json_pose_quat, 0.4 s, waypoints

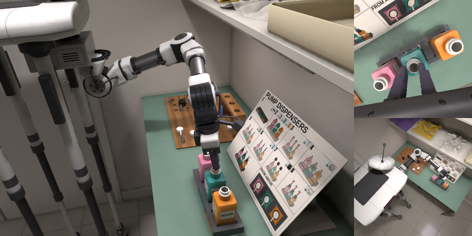R 591 -420 173, 16 -4 -99, -26 -96 0, 22. Base. Camera 406 -1011 703, 11 85 -52, 98 -17 -6
{"arm": {"position": [0.591, -0.420, 0.173], "rotation": [0.010, 0.987, -0.133, 0.085], "gripper": 0.022}, "base": [0.000, 0.000, 0.000]}

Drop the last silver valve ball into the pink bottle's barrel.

{"arm": {"position": [0.591, -0.351, 0.186], "rotation": [0.005, 0.992, -0.097, 0.075], "gripper": 0.026}}
